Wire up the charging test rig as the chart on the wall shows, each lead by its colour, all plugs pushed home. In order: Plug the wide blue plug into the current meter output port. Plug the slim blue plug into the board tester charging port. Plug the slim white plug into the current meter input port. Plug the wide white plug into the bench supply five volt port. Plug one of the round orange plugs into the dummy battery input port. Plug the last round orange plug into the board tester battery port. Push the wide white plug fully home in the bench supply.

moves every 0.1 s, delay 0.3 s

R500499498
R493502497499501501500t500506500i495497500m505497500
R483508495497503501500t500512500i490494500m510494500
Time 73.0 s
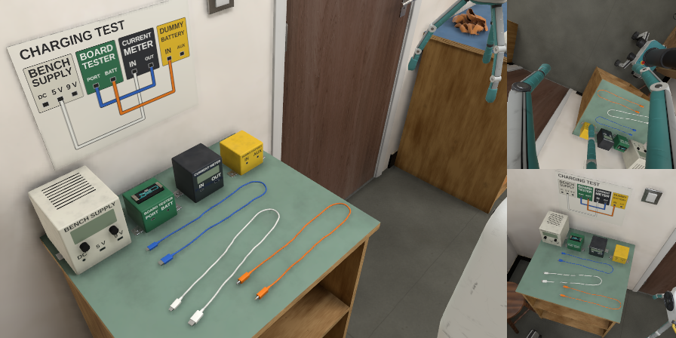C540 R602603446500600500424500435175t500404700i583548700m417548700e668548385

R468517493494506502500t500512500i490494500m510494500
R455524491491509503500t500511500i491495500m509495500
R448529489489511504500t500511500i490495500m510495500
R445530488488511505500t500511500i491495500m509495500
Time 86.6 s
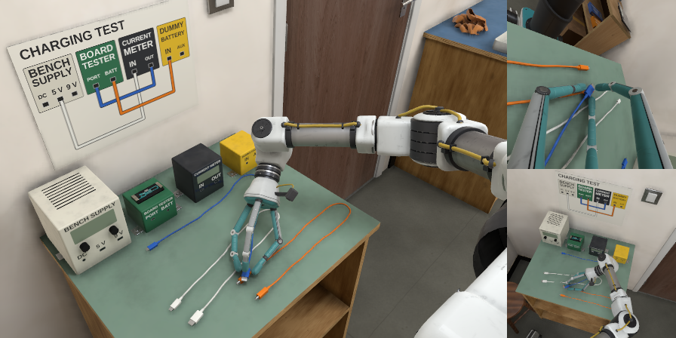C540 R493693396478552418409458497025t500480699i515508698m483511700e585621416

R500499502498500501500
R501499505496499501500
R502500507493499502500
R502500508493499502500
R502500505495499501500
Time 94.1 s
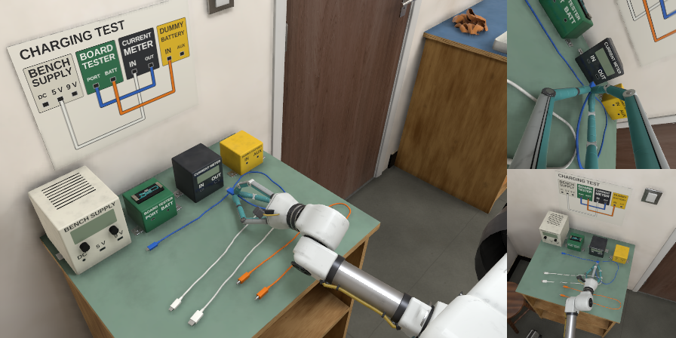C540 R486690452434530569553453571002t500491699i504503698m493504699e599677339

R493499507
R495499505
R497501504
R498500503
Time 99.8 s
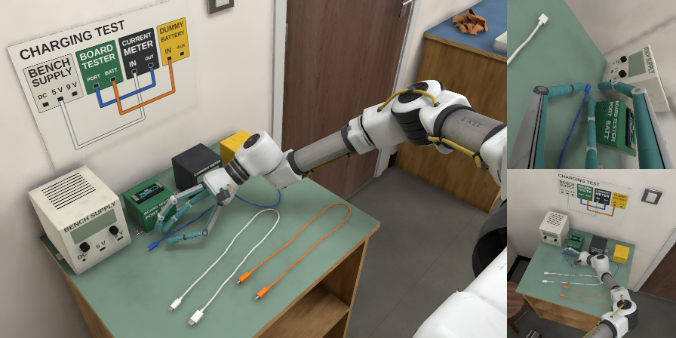C540 R445690418423552462439458567031t500479699i519511699m481511700e577610419

hold
R492503497t500502499i497498499m504498498
R486507495501499500500t500507498i492495498m510495497
R482509493t500502500i498499500m503499500
R485509494501499500500t500505499i494497498m506496498
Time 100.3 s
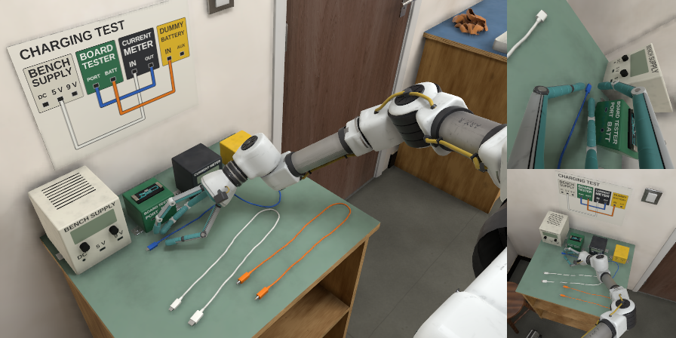C540 R444691418423552462439458567031t500479699i519511699m481511700e576610419

R490508495t500497501i504503501m495503501
R495506496
R499503497m494503502
R502501496
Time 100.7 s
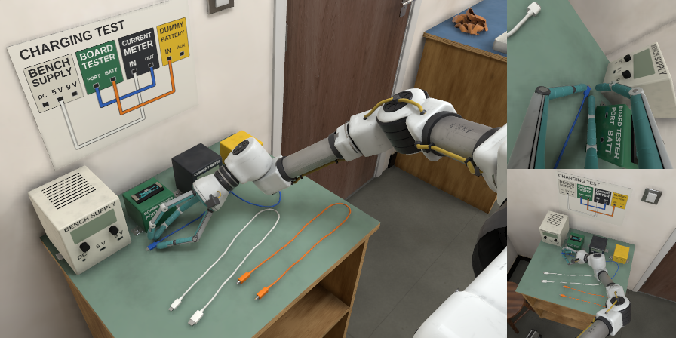C540 R439694417424552462438457566019t500483698i513508698m487508698e570613417

R504500494t500498501
R505500493
R506500493
R505500494t500497501
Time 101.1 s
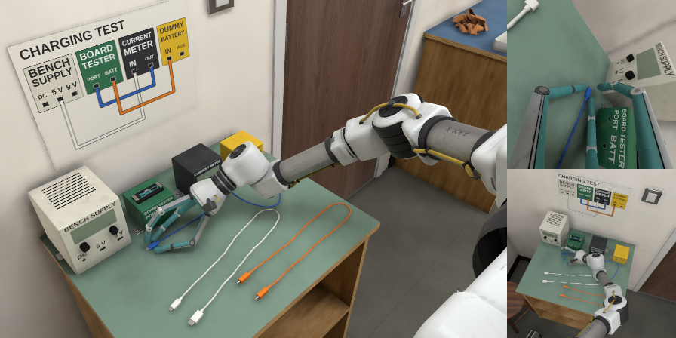C540 R438696416424552462438457565026t500481699i517510699m483511699e569615416

R504500495
Rt500496501
Rm499499501
hold
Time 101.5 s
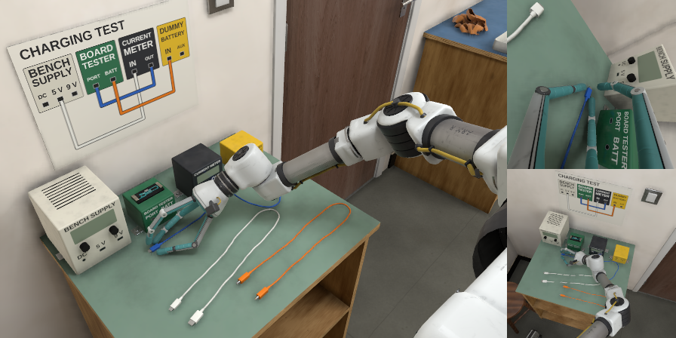C540 R440696414424552462438457565026t500482699i517510699m483511699e571614417

Rt500496501
Rm499498500
Rt500496501
Rt500494501i502501501m498499500
R502501499m497499500
R504501501t500494501i501500500m497500500
R507501501t500494501
R509501500
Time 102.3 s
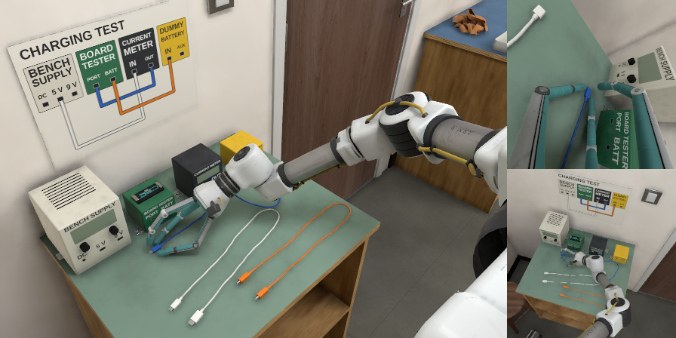C540 R440695414424552462438457565028t500480699i518511700m482510700e572614417

R510501497m498500500
R510501494
R508502494
R505502495
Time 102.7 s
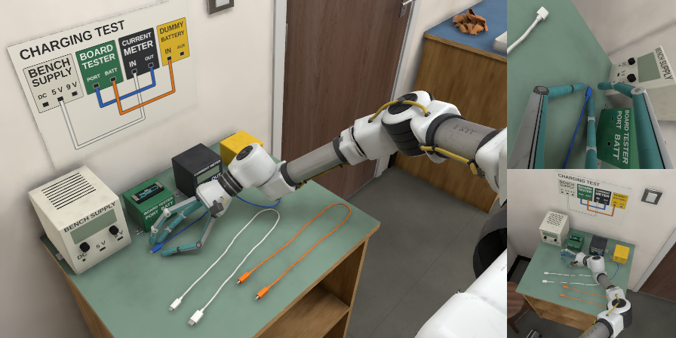C540 R442695414423552462438457566030t500478700i518510699m481511700e573614417

R499502500
R494502504500498499500
R491503505500492499500m500499499
R490504504500486499500
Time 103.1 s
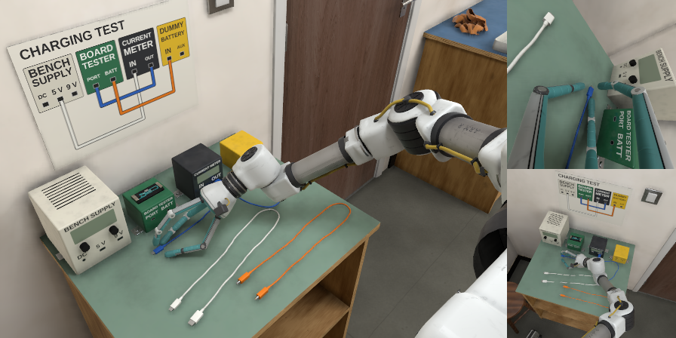C540 R444695413423552462438457566031t500478700i518510699m480511700e576614418

R492504502500487499500t500498500m501500500
Rt500502499i496498499m504499500
R498503499501497500500t500507498i491495497m508496498
Rt500511497i486492495m513493495
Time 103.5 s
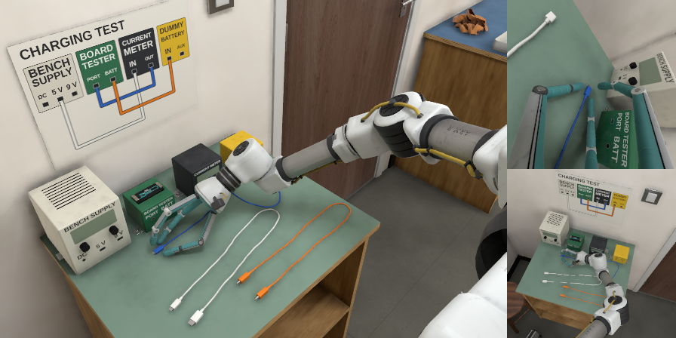C540 R442695414428552453431458559031t500477699i518510699m481510699e568614416

R500501499i491495497m510494497
Rt500493503i509505503m491505503
Rt500490504m487506505
Rt500489504i510506503m488505503
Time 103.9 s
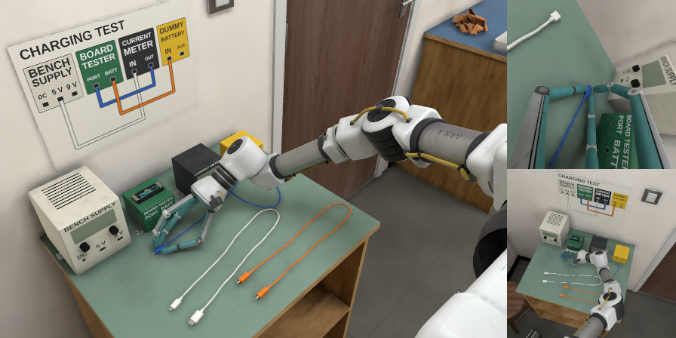C540 R441696414431552450428458556009t500486697i507504695m491506696e563615414

Rt500490503i504502501
Rt500489502i503502501m492502501
R501501498t500489501i502501500m493502501
R501499498501497499500t500489501m493501501
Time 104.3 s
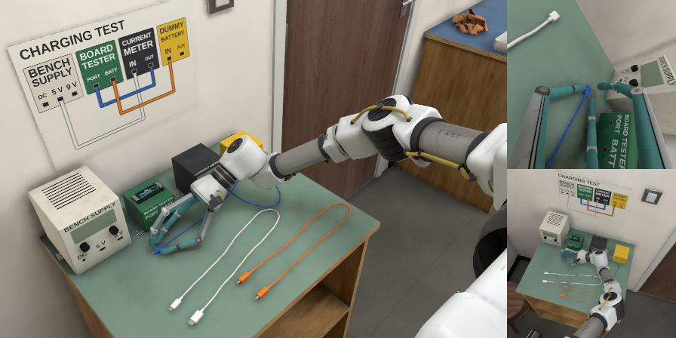C540 R441696414430552450429457556028t500481699i518510699m483511699e563615414

R501498499501494499500
R501498499501493499500t500492501
R501499499500494500500t500494501
Rt500503499i496498499m505497498
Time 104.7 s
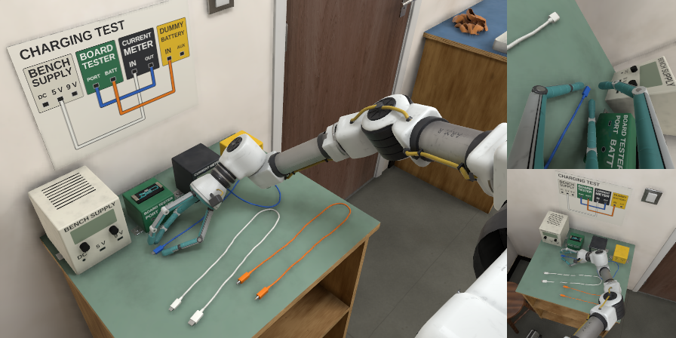C540 R441695414431552449428457554036t500475700i520511699m478513700e563614414

Rt500511497i489494497m514493496
Rt500518495i482489494m521489493
Rt500499501i505503501m497502501
Rt500493503
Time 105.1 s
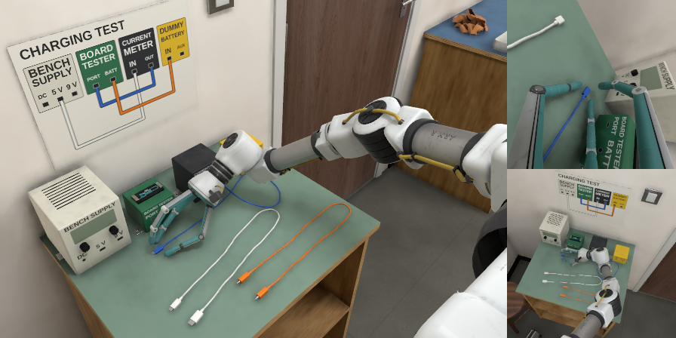C540 R441695414435552445424457549034t500474699i518510699m479511699e559615413

hold
Rm497502501
Rt500503500i498499501m502499501
Rt500504500i497498501m504498501
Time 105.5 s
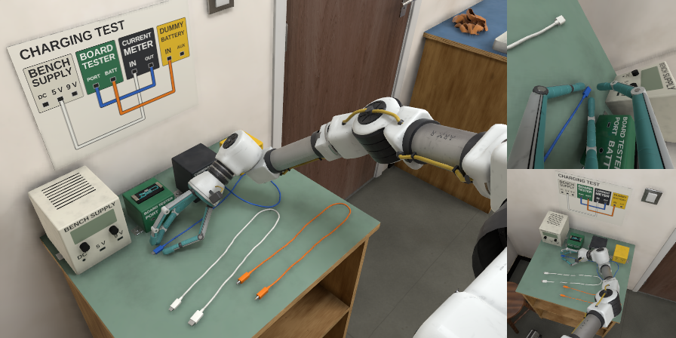C540 R441695414435552445424457549031t500477699i518511699m481511699e559615413

R500500499501499499500t500501500i499500500m501500500
R500501499t500508498i491495497m509495497
R500502498t500501500i498499500m501499500
hold
R501500498m497502501
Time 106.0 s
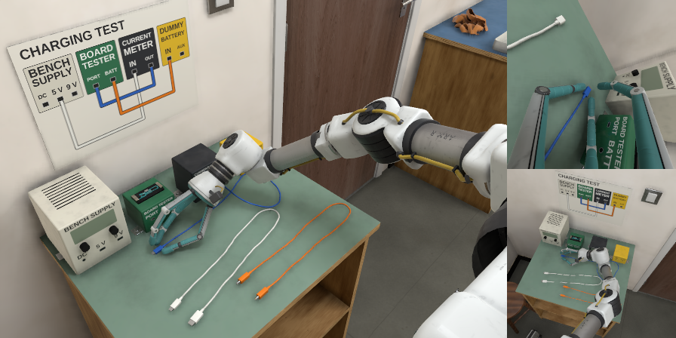C540 R441695414435552445424457549028t500480700i518510700m482510700e559615413

hold
hold
R500501499t500504500i495497500m504498500
hold
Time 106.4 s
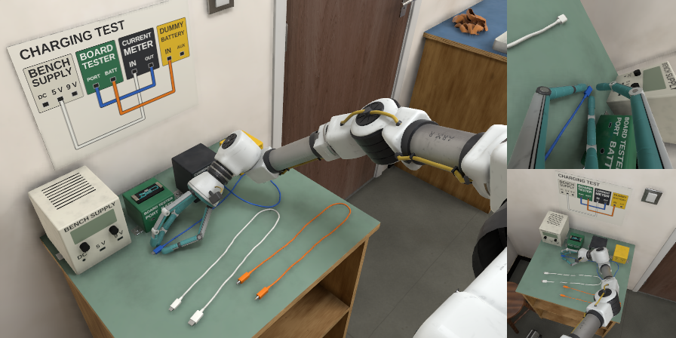C540 R442696414436553445423458548023t500483699i515509700m485509699e558615412

R500501498t500504500i495497500m503497500
Rt500499500i499499499m499499500
Rt500502500i497498499m502497499
hold
R500499498m503497499
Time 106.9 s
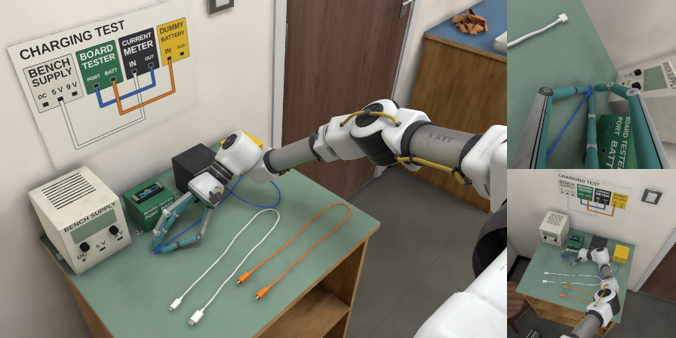C540 R442696414436553445423458548014t500487699i511506700m488508699e558616412

Ri498499499
hold
hold
R500500498
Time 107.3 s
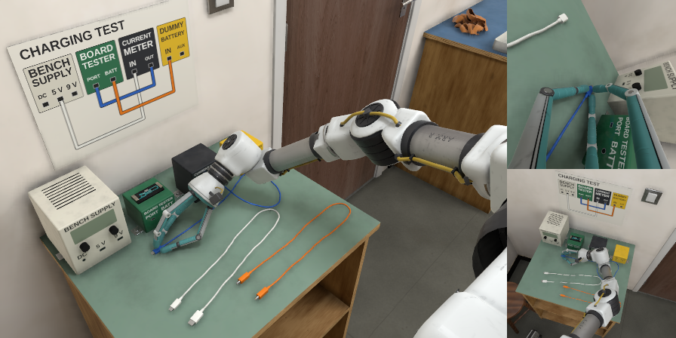C540 R442696414436553445423458548010t500488699i508504699m489508699e558616412

R500499498
R500490498
R502479498
R511466497500497501500
R523463496500494500500t500503499
R537473494500490500500
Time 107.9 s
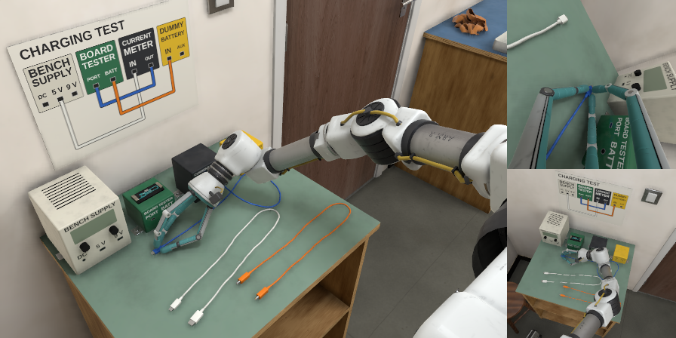C540 R442695414436553445423458548009t500488699i507504698m489508699e558615412

R546487492500487500500
R552498491500484500500
R553502491499484500500
R553504490499484499500
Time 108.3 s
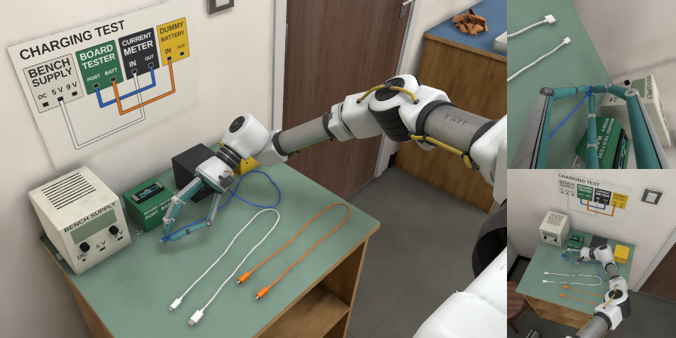C540 R451684413440553440420457542009t500488699i507504698m489508699e566606418

R553505490499484499500
R553504491500484500500
R551504491500484500500
R544504492500486500500
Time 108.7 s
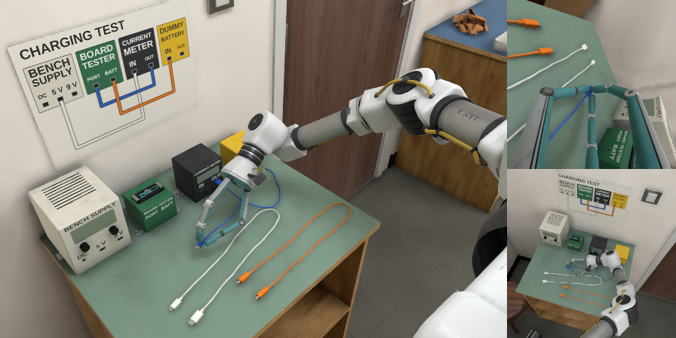C540 R471686410453553430413457526009t500488699i507504698m489508699e574604420

R534503492500489499500
R521501495500493499500
R511499496
R503499498500498500500
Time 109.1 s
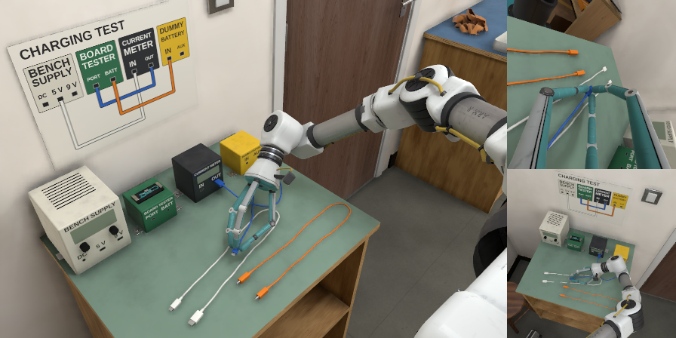C540 R489687407466553422410457510009t500488699i507504698m489508699e580603421

hold
hold
hold
R499502485500498500500
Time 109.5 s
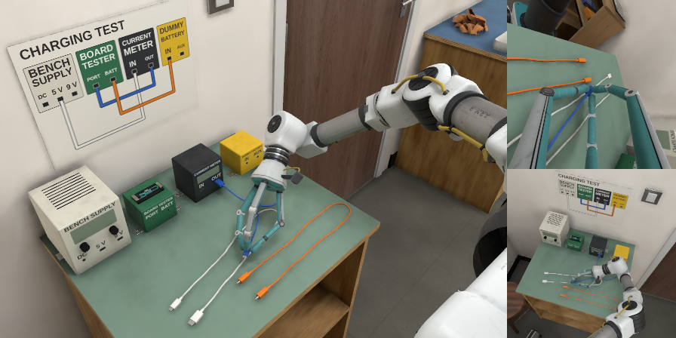C540 R494688406470553421410457506009t500488699i507504698m489508699e582603422

R498506474499496500500
R497510469499495500500
R497512474500496500500
R498511484500497500500
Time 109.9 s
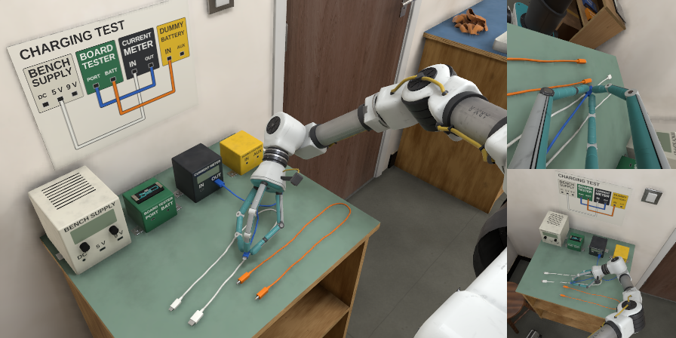C540 R493689404471553420410457505009t500488699i507504698m489508699e582603422

R500508492
hold
hold
hold
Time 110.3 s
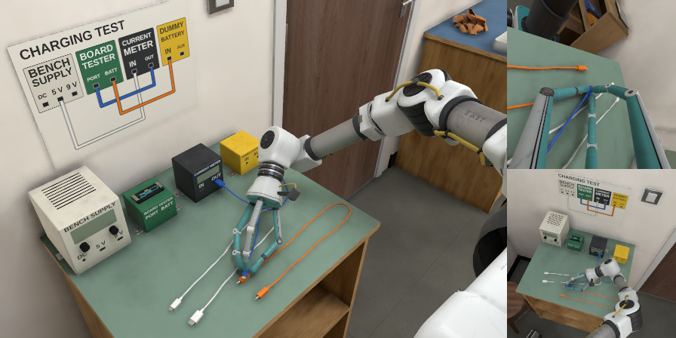C540 R493693396475552418410457501009t500488699i507504698m489508699e580605421

Rt500502499m501498500
Rt500501500m500499500
Rt500499500i501500500m500500499
Rt500498500i501501500m499500499
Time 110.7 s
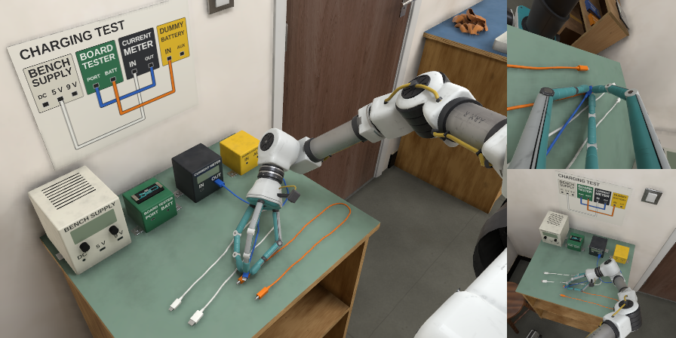C540 R493694396475552418410457500009t500488699i507504698m489508699e579606421

Rt500498500i502501500m498501500
Rt500497500i503502500m498501500
Rt500495500i506503500m496502500
Ri506504501m497501500
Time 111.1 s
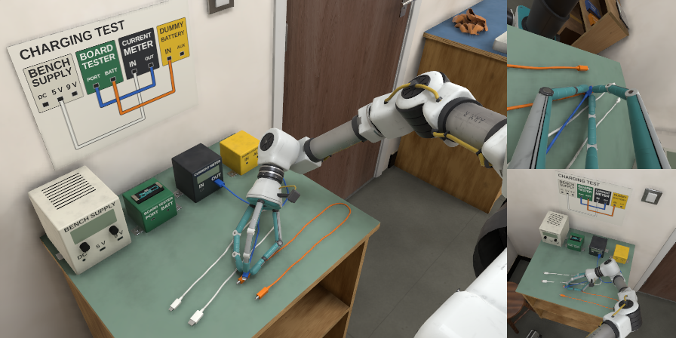C540 R493694396475552418410457500012t500486699i507504698m488508699e579606421

Ri505503501
Ri503502501m499500501
R500499499i502501501
R500500501498499500500
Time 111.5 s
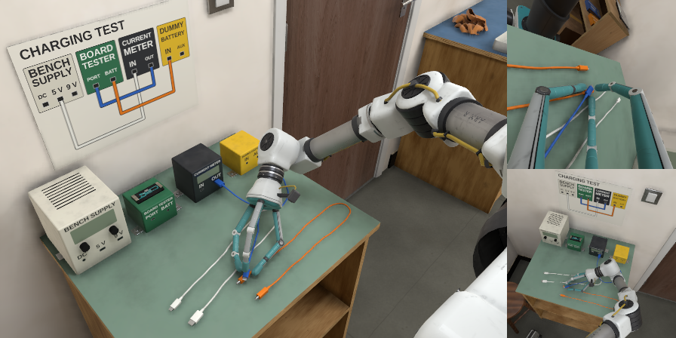C540 R493694396475552418410457500022t500481699i514508698m484510699e579606421

R501500504496497501500
R501500506494496502500
R501499507493496502500
R501499505
R501499502497499501500
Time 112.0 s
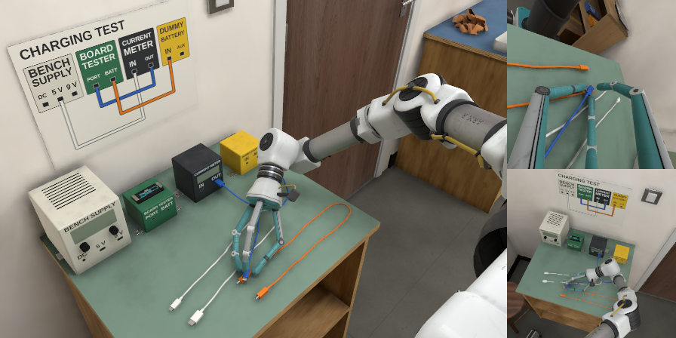C540 R493694397476550417410457500025t500481699i516509700m483510700e577608420

hold
R500498498
hold
hold
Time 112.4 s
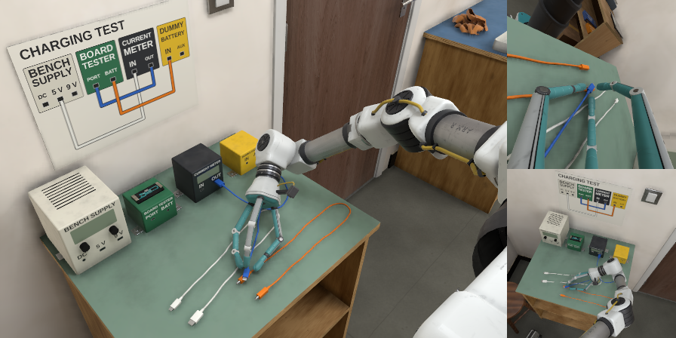C540 R494693399478544413410455500025t500481699i516510700m483510700e573612418

hold
R499502499501496500500t500502500i498498500m503498500
R499504498500493500500t500508500i493496500m507495500
R498505497500493500500t500510500i495497500m505497500
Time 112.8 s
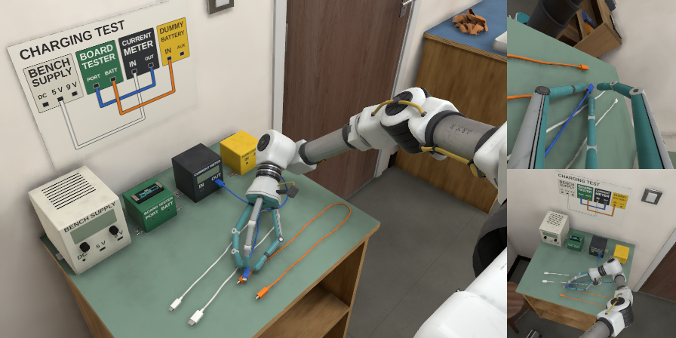C540 R494693399478543413411455500025t500481699i516510700m483510700e573613418

Rt500504500i495498500m505497500
Rt500501500i497499499m503498499e496508496
R501499499t500503499i494496498m507496498
hold
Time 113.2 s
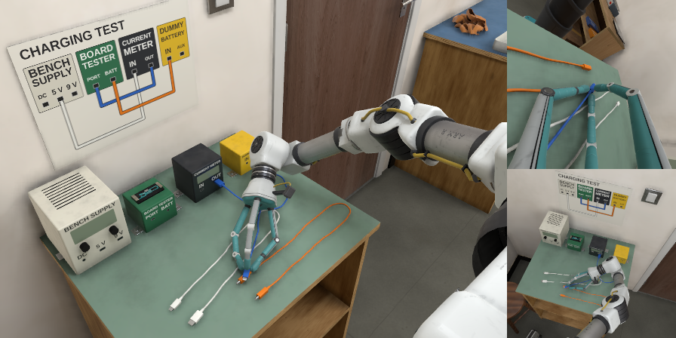C540 R493695398484543411411455494010t500490699i511506700m489506700e567615415

hold
Rt500503499i497499499
hold
hold
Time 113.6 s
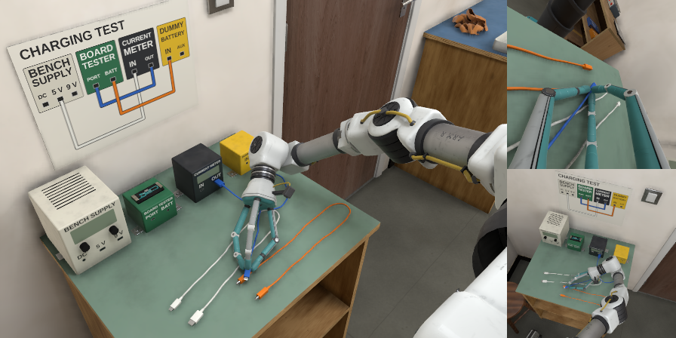C540 R494695399484544411411455494003t500491699i506503698m493505699e567616415

R500492498500502500500
R500484498500504500500
R500473499500508500500
R497466500500511500500
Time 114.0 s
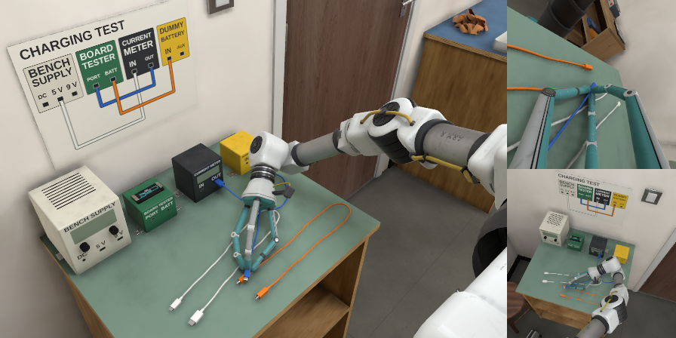C540 R494695399484544411411455494003t500491699i505503698m493505699e567616415

R491469502499516501500
R484477505499520501500
R479489507499522501500
R475496508499523501500
